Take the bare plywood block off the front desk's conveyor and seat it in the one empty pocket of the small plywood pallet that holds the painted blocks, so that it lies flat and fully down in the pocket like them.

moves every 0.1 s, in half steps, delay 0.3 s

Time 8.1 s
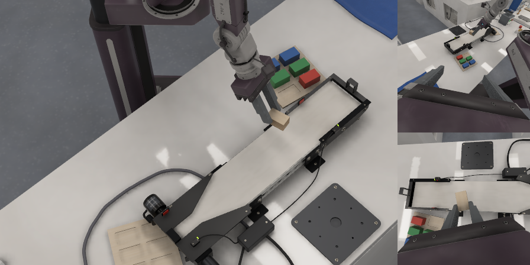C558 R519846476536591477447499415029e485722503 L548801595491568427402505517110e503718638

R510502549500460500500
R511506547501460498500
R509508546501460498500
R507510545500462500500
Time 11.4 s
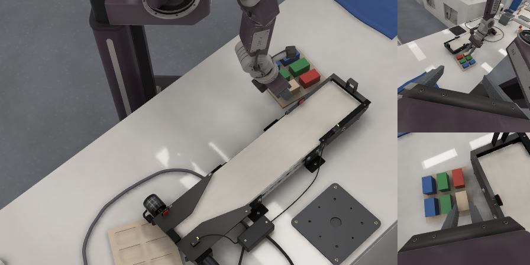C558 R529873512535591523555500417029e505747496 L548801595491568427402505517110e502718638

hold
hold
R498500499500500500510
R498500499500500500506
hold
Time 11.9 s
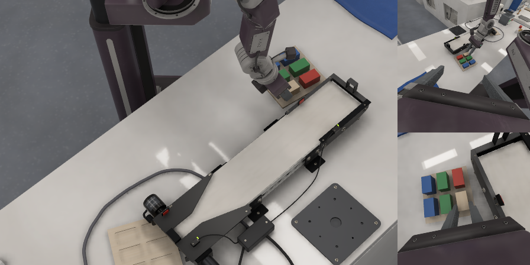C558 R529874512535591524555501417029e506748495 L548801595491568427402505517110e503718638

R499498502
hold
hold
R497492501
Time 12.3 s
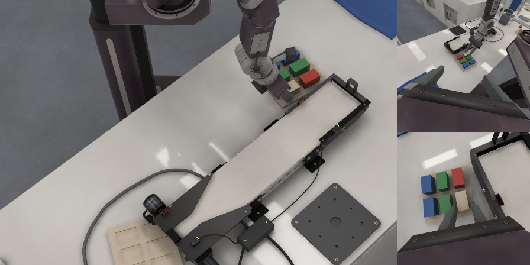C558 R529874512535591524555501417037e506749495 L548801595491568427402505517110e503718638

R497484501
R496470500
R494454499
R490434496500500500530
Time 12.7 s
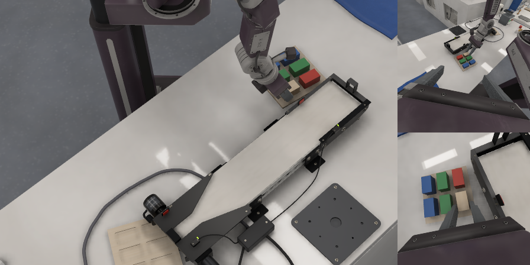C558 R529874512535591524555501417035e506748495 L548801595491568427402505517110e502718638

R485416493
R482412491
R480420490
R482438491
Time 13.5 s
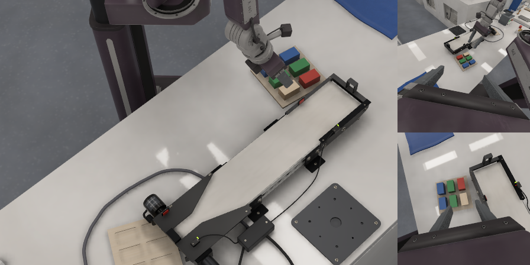C558 R525848509535591523555500416065e490724504 L548801595491568427402505517110e503718638

hold
hold
hold
hold
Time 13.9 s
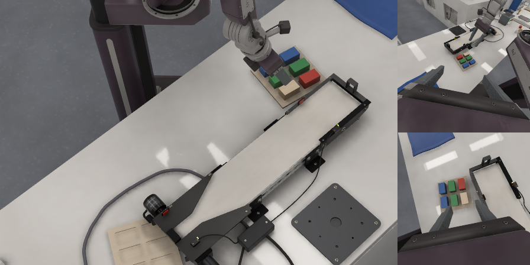C558 R524845508535591523555500417065e488722506 L548801595491568427402505517110e503718638

hold
hold
hold
hold
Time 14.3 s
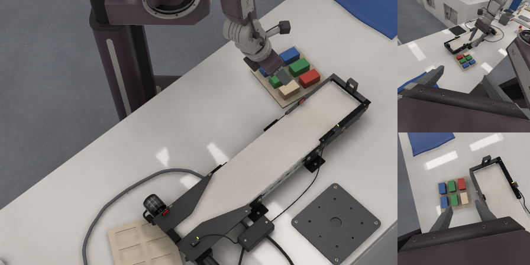C558 R524845508535591524555501417065e488722505 L548801595491568427402505517110e503718638

hold
hold
hold
hold
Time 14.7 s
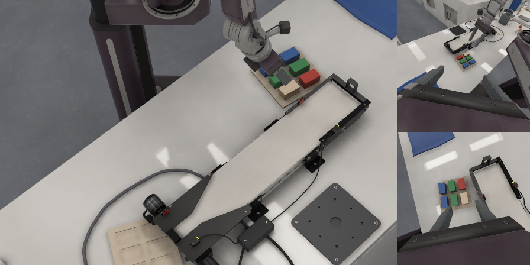C558 R524845508535591524555501417065e488722505 L548801595491568427402505517110e503718638

done
